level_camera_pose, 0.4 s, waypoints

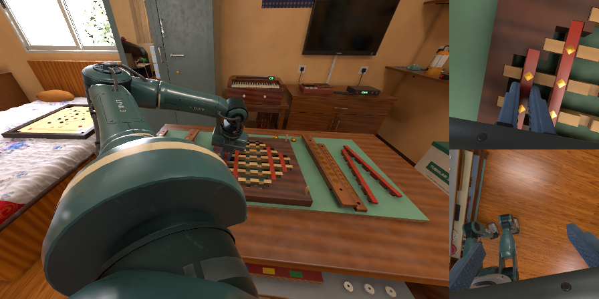R 427 88 -257, 0 100 0, 41 0 -91, 110. L 4 384 504, -13 96 24, 98 16 -11, 13. Base. Head 66 35. Camera 1230, 0 57 82, 100 0 0
R607522186500600500541500409110 L501596376487596524598516489013 B500500500 E500500

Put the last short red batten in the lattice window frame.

L501598376501597524599502490007
